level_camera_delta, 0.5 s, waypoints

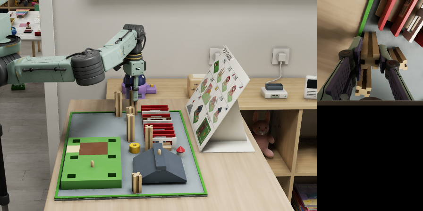R -85 727 1924, 0 100 0, 44 0 -90, 23. Base. Camera 815, 1 37 93, 100 -2 0

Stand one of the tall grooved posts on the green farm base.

R496433481500503500477 B500500500
